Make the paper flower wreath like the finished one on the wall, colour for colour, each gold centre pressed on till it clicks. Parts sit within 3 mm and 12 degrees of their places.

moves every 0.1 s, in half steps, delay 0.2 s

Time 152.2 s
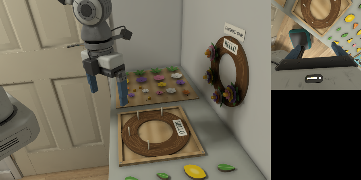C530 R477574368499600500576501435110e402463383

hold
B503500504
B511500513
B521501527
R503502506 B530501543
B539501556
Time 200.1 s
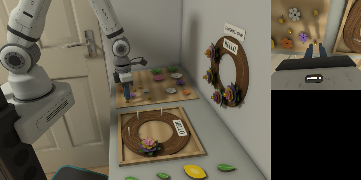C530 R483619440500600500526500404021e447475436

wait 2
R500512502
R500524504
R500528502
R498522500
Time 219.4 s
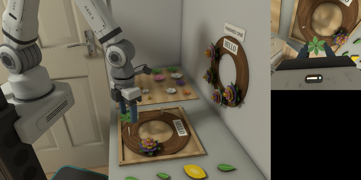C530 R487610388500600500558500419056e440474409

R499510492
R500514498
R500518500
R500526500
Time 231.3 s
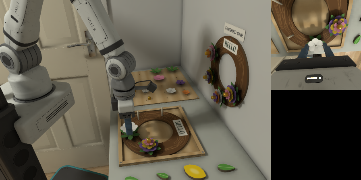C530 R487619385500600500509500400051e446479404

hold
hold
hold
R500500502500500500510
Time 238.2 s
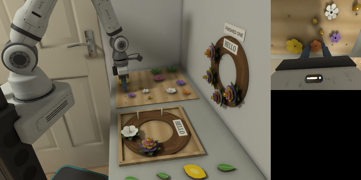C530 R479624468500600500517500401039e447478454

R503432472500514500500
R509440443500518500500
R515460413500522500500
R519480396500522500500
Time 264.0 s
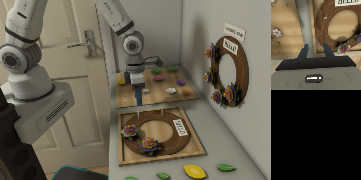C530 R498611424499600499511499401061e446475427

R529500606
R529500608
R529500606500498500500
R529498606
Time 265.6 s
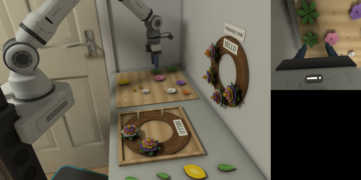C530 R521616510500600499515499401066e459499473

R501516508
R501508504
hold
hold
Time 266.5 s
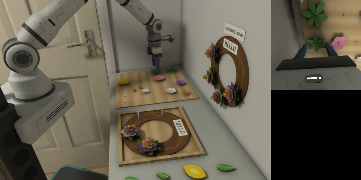C530 R522620513500600500516500401066e461502475

R500510498
R500522498500498500500
R500524498
R500516500500498500497
R500508500500500500496
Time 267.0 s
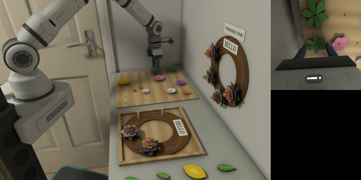C530 R522623513500600499517499401066e462504476

R500506500
R500504500
R500502500500500500497
hold
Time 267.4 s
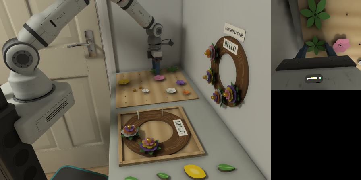C530 R522625513500600499517499401062e462505476

R498500500500500500497
hold
hold
hold
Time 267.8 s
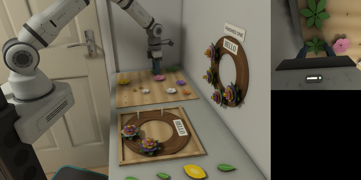C530 R522625513500600499517499401058e462505476

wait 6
R500500500502500500497
R500500500502500500496
R500500500500500500508
hold
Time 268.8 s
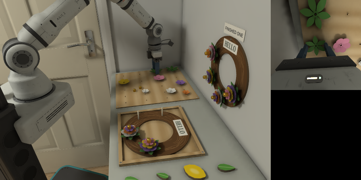C530 R522625513500600500517500402057e462505476

R500498500
R500488500500500500508
R500472498
R497450492500496500500
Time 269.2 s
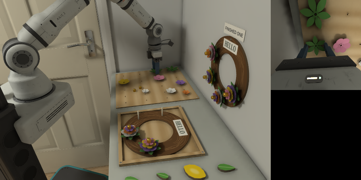C530 R522624513500600500517500402055e462504476

R495432479500492500500
R488436450500490500500
R480454419500488500500
R475476398500488500500
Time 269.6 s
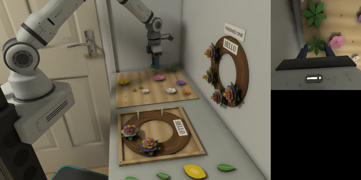C530 R521613510500600500521500402055e458495471

R473490394498488500500
R473500392498488502500
R473502392498486502500
R473500392500486500500
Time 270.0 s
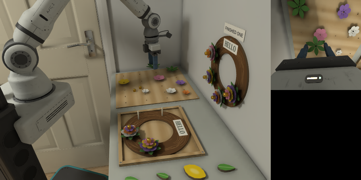C530 R516609489500600500530500405055e454485459

R473498392500488500500
R473498392498488500500
R473500392498486500500
R473500392498486500500
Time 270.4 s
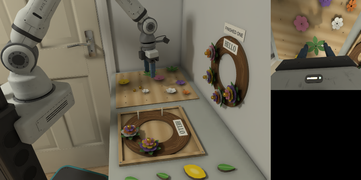C530 R510609466500600500539500408055e450479447

R473500392500488500500
R473500392500488502500
R473500392498488502500
R473500392498488500500
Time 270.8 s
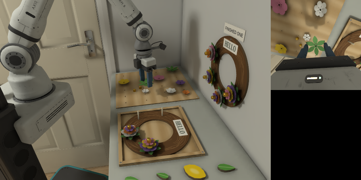C530 R504609443500600501548501412055e447476435

R475500396498488500500
R478500417498490500500
R485500444498492500500
R492500467
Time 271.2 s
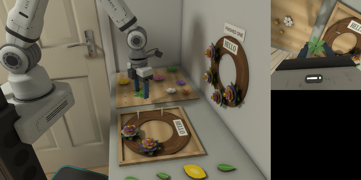C530 R498609421500600500555500417055e445474425

R497500479
R497500490
hold
R500498500500498500500
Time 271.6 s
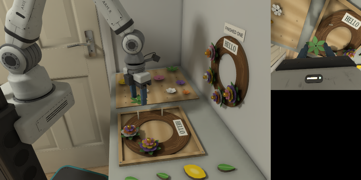C530 R497609414500600500557500418054e444474422

hold
hold
hold
hold
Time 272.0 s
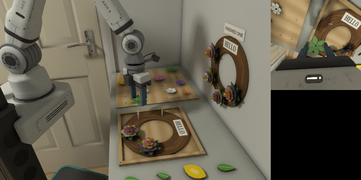C530 R496609414500600500558500419054e444473422

R498504488
R495506475
R496508469
R495510473
R496512481
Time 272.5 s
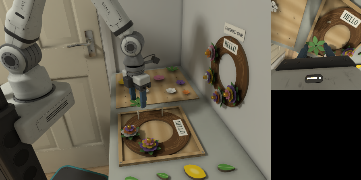C530 R496610410500600500558500419054e444474420

R497512490
R500512496
R500518500
R500526502
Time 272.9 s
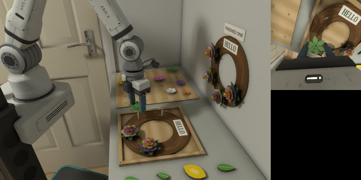C530 R495612407500600500558500419054e446475418

R500534500
R500538500
R500536500
R500526500
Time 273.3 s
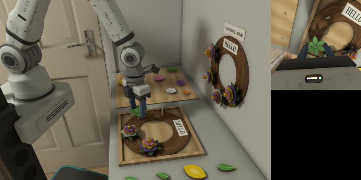C530 R495619407500600500558500419055e451479417

R500516500
R500506500
R500502500
hold
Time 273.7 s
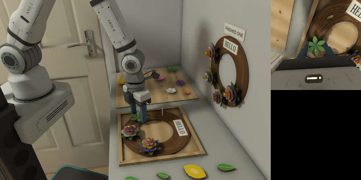C530 R495623407500600500558500419055e454481417

hold
R500500500500500500510
R500500500500500500509
hold
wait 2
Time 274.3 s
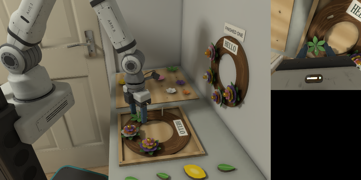C530 R495623407500600500558500419064e454481417

hold
R500476500
R499452506
R493440527
R487446555
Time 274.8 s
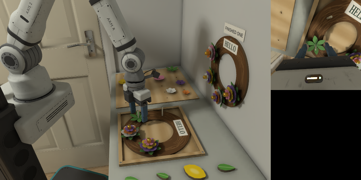C530 R495618407500600500558500419064e450479418

R481466584500496500500
R477486602500490500500
R474498610500488502500
R474500610502488502500
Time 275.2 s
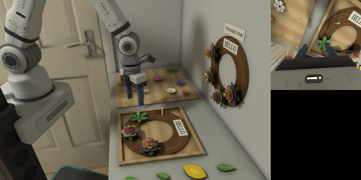C530 R492611423501600499561499421064e443473427

R474502610502486500500
R474500610502486500500
R474500612502488500500
R474500612502488500500
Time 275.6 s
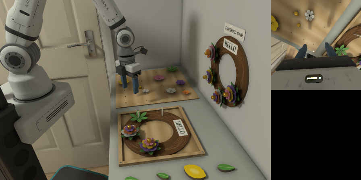C530 R486611446500600499568500427064e440471439

R474502612502488500500
R476504610500486500500
R477516606500486500500
R478526598502488500500
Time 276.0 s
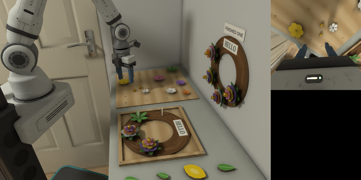C530 R481611470500600499574499433064e438472451

R485532571502492500500
R491530541502494500500
R498524520
R499516510502498500500
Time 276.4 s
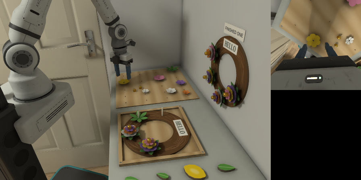C530 R477617485500600499579499438064e440476462

R500508504
hold
hold
hold
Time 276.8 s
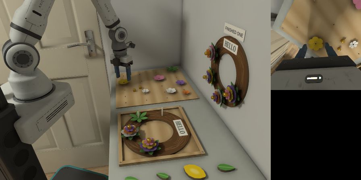C530 R477619486500600500579500439064e441478463

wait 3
R500512500
R500520500
R500520500
R500512500500500500497
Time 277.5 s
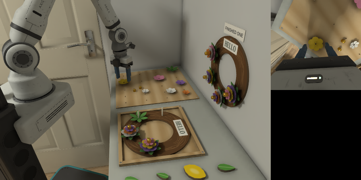C530 R477622486500600500579500439064e442479464

R500508500
R500508500
R500504500500500500497
hold
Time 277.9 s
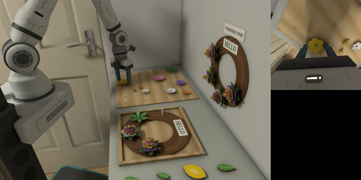C530 R477624486500600500579500439061e444481465

R500500500500500500497
R500500500
R500500500500500500497
hold
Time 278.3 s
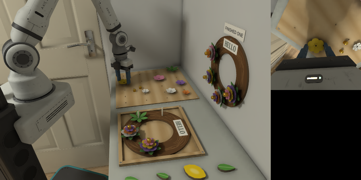C530 R477624486500600500579500439054e444481465

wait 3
R500500500500500500497
R500500500500500500496
R500500500500500500508
hold
R500494500500500500508
R500482500
R500462496
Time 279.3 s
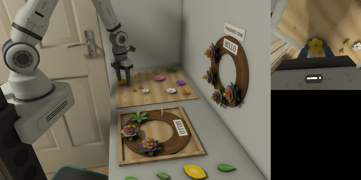C530 R477624486500600500579500439051e444481465

R504440486
R510434467500506500500
R518446438500520500500
R525466414500530500500
